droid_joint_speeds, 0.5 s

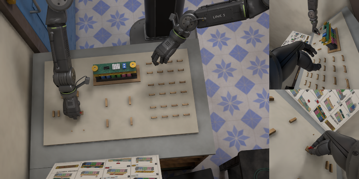R joints 56 47 -99 47 100 -12 -5, 585 -435 29, 1 0 -100, 100 1 1, 0, tips 13 31 105, 14 47 106, 5 36 63, -8 34 55, -18 33 50. L joints 69 22 -111 108 12 -42 65, 424 -79 142, 19 -11 -98, -52 83 -20, 33, tips 13 -17 105, 20 -63 105, 5 -62 106, -8 -34 55, -18 -33 50. Torso joints 923. Base. Camera 961 -153 1364, -32 -3 -95, 7 100 -6

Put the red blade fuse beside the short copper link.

[0.12, 0.08, -0.15, 0.16, -0.19, 0.01, 0.28, 1.00, 0.002, 0.015, -0.008, 0.001, -0.011, -0.006, 0.000, 0.000, -0.009, 0.000, 0.000, -0.005, 0.001, 0.002, -0.006, 0.00, 0.00, 0.00, 0.00, 0.00, 0.00, 0.00, 0.59, 0.000, 0.000, 0.000, 0.000, 0.000, 0.000, 0.000, 0.000, 0.000, 0.000, 0.000, 0.000, 0.000, 0.000, 0.000, 0.000, 0.000, 0.000, 0.000]
